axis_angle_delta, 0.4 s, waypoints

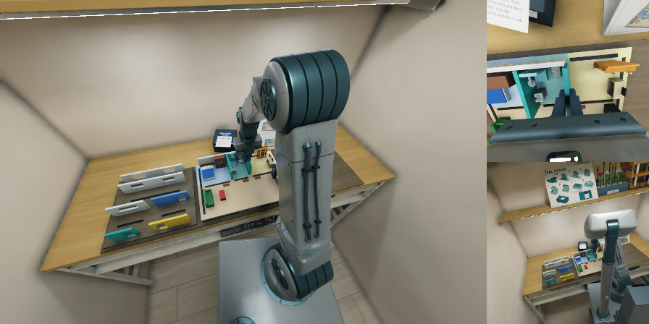R 490 83 92, 0 0 -100, 18 -98 0, 7. Base. Camera 1 143 644, 65 -6 -76, -9 -100 0

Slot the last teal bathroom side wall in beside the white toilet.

position: 0.0 0.0 -0.9; rotation: -0.31 -0.54 0.79 0.4; gripper: 0.6
base: 0.0 0.0 0.0
